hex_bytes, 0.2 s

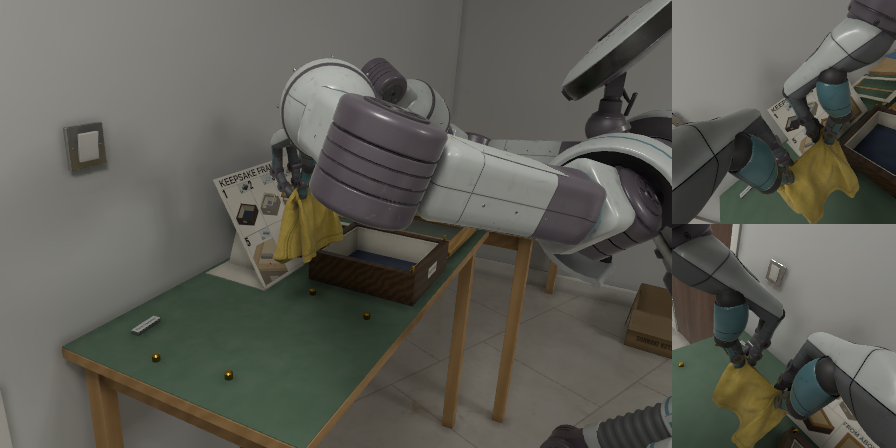R -30 329 1206, -7 99 -12, -98 -5 18, 0, tips 22 43 154, 30 62 155, 5 65 153. L -73 327 1124, 5 99 14, 69 7 -72, 0, tips 22 -43 154, 30 -64 155, 4 -60 154. Base. Camera 637, 1 34 94, 100 -3 0

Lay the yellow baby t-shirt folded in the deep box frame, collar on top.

800800800800800800FFF800800800800800800800800800800800800800800800FFF800800800800800800800800800830665800
